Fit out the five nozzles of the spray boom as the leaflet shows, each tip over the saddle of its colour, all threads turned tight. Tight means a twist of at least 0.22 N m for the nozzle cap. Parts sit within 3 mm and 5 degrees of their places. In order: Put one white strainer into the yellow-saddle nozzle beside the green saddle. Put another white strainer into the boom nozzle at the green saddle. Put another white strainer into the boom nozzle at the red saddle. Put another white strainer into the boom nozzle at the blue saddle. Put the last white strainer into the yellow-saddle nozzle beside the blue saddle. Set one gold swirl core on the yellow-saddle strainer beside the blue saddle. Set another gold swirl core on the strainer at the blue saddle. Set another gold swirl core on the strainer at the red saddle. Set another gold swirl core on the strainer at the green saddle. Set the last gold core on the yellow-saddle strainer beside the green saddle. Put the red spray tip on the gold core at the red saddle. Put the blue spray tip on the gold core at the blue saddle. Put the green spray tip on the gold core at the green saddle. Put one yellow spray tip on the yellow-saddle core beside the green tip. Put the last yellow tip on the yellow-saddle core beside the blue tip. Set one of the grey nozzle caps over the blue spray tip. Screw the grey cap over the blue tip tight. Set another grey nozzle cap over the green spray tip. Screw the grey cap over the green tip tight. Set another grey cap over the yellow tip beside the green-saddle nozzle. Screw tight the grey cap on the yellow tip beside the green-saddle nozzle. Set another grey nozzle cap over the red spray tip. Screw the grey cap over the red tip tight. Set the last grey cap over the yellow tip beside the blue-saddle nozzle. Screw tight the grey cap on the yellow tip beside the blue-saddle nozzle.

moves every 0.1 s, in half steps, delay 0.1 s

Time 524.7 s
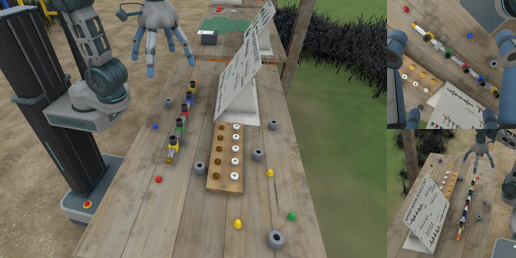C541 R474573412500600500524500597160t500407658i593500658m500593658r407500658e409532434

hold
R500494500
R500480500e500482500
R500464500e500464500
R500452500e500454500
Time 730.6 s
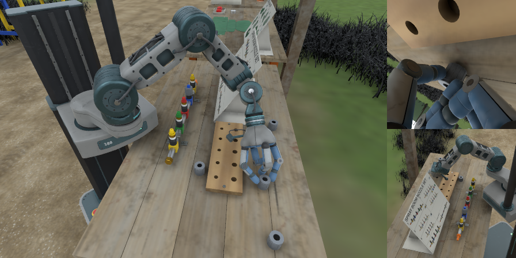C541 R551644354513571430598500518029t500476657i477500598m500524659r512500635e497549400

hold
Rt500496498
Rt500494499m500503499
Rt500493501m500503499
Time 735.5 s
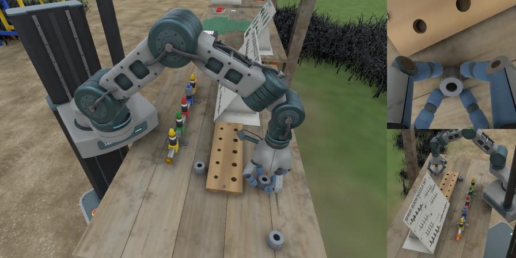C541 R551644352500600499598500518044t500469658i531500657m500532657r469500658e490543365

hold
Rt500505500i496500500m500496500r505500500
hold
Rt500505500m500496500r505500500
Rt500505500i496500500m500496500r505500500
Rt500505500i496500501m500496501r505500500
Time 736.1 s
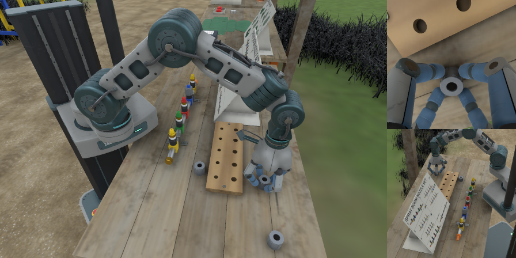C541 R551644352500600499598500518035t500474658i528500657m500528657r474500658e489543365

Rt500505500m500496501r505500500
Rt500502499i499500500m500499499r502500499
Rt500506496i492500495m500491495r510500495
Rt500511494i483500491m500483491r518500491
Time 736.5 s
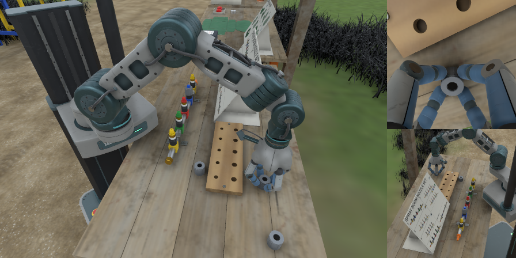C541 R551644352500600499598500518031t500477658i526500658m500526658r476500658e489543365

Rt500514493i479500489m500478489r522500489
R500492500500498500500i481500491
R499476501500496500500m500480490
R487458512500488500500i481500491r520500490
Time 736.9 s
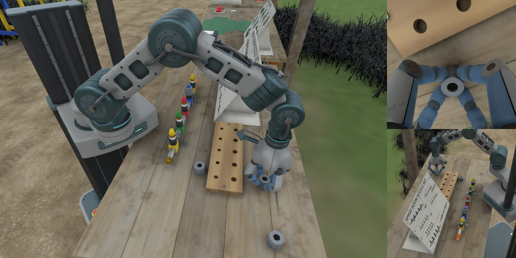C541 R551643352500600499598500519028t500478657i524500656m500525657r478500657e489542365

R465446533501480501500
R445444552501472501500
R429452564500466500500
R422460571500464500500
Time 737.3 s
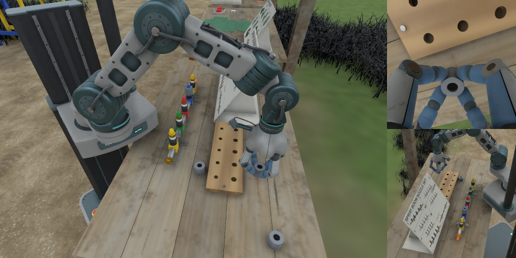C541 R543633359500600500594500534028t500478657i524500656m500525657r478500657e478532369

R417462573501464501500
R419464574501464501500
R419464574500464503500
R417464575500466503500
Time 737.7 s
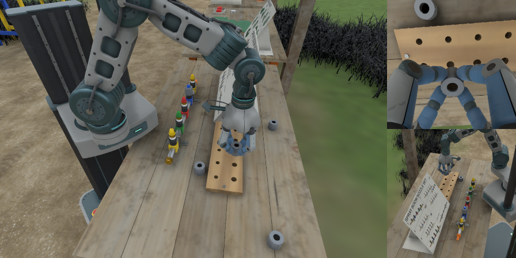C541 R526625374501600500582499557028t500478657i524500656m500525657r478500657e461522374

R417464575501466501500
R419464574501464501500
R420464575500464503500
R419464577500464503500
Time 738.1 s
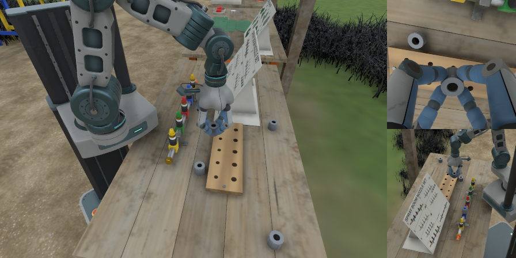C541 R509618389501600499565500576027t500478657i524500656m500525657r478500657e444518376

R419464577501464501500
R419464574501464501500
R422464571500466503500
R435470562500470503500
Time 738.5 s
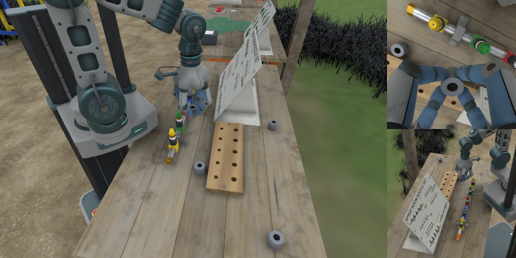C541 R492610404502600500544500590027t500478657i524500656m500525657r478500657e432517372

R451478547501478504500
R469486529503486503500
R485494514501494501500
hold
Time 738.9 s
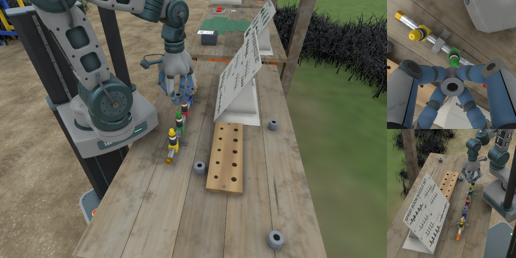C541 R483606413501600500531500595027t500478657i524500656m500525657r478500657e430518369

hold
hold
R501516499
R501534499
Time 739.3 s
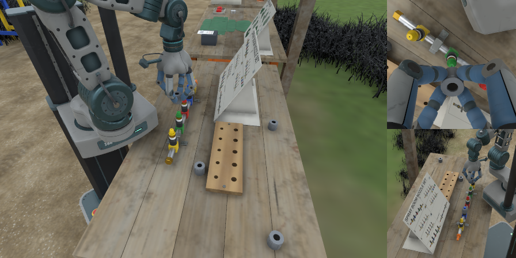C541 R483606413500600500531500595027t500478657i524500656m500525657r478500657e430518369

R501548499
R501552499
R499546499500500500500
R499534499t500512495r521500489
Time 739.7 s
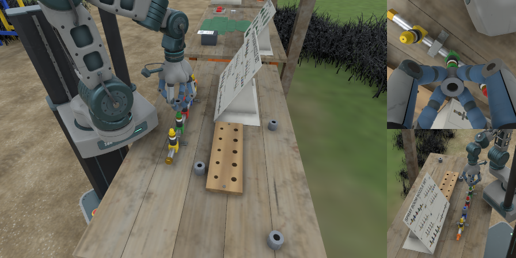C541 R483616413500600500531500595027t500478657i524500656m500525657r478500657e434517373

R500526500
R500524500
R500524500
R500522500
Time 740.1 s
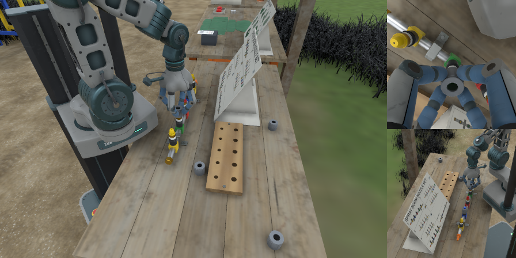C541 R483622413500600500531500595028t500478657i524500656m500525657r478500657e437517375

R500522500
R500520500
R499514499
hold
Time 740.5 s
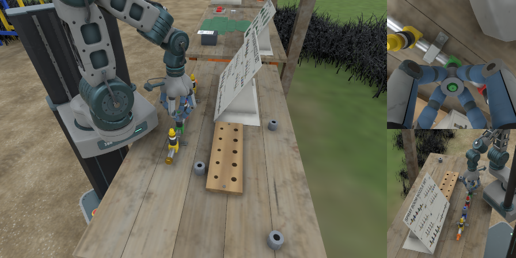C541 R483626413500600500531500595027t500478657i524500656m500525657r478500657e439517377

hold
R499502499500542500500
R499502499500584500500
R500502500500604500500
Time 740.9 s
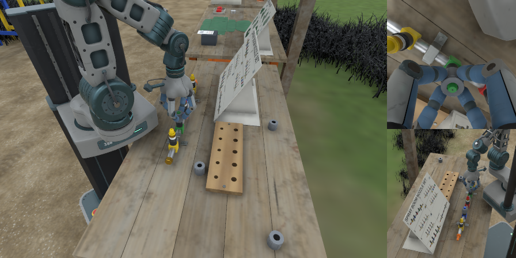C541 R483627413500600500548500588027t500478657i524500656m500525657r478500657e439517376

R501502499499606501500
R501502499500608500500
R501502499500608500500
R501502499500608500500
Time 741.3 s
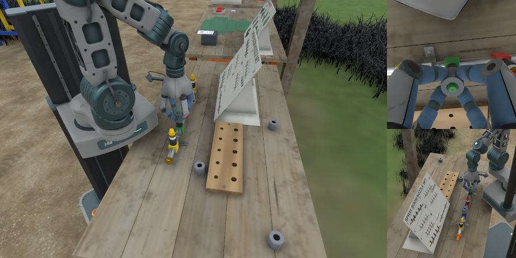C541 R483627413500600500595500532027t500478657i524500656m500524656r478500657e439517377

R501502499500606500500
R503502497500606500500
R503502497500608500500
R503502497500608500500
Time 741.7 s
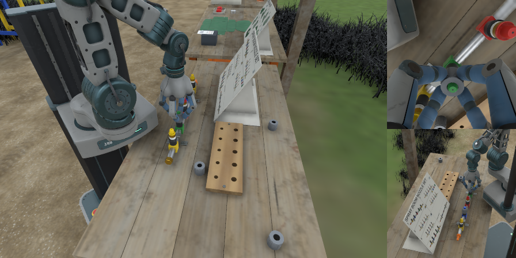C541 R482627413500600500591500459027t500478657i524500656m500524656r478500657e439517377

R502502496500608500500
R502502496499608499500
R502502496499608499500
R503502494500606500500
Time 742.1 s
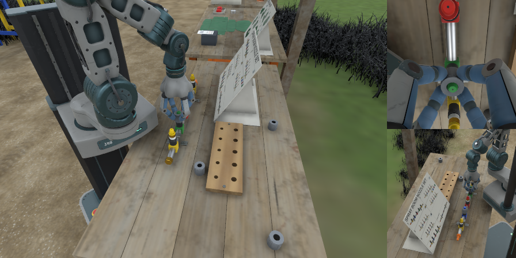C541 R482627413500600500538500408027t500478657i524500656m500524656r478500657e439517377

R503502494500606500500e497504500
R500502494499608499500
R500502494499602499500
R500502494499566501500
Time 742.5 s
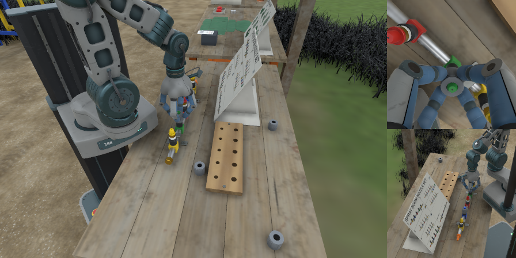C541 R483627413500600501474501403027t500478657i524500656m500524656r478500657e438517377

R500502494499528501500
hold
hold
Rt500509496i485500493m501485493r516500492
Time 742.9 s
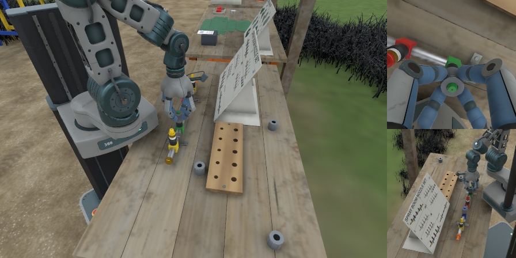C541 R483627413500600500447500415028t500477657i524500656m500525656r477500657e438517377

Rt500503499i495500498m500495498r505500498
Rt500499500i501500500m500501500r499500500
Rt500497500i503500500m500503500r497500500
Rt500496500i504500500m500504500r497500500
hold
Ri501500500m500499500
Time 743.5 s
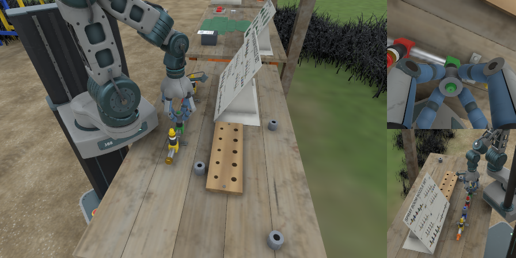C541 R483627413500600500447500415036t500473657i528500656m500528657r473500657e438517377

Ri499500500m500499500r499500500
R500500500500492500500
R500500500500456500500
R500500500500414500500
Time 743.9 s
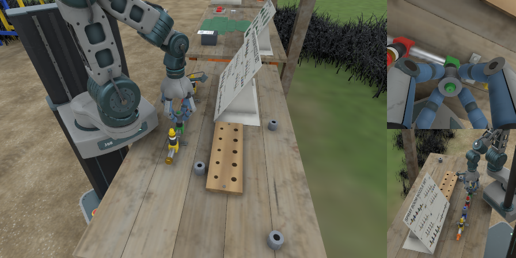C541 R483627413500600500457500410036t500472657i527500656m500527657r472500657e439517377

R500500500500392500500
R500500500500388500500
R500500500500388500500
R499500499501388501500
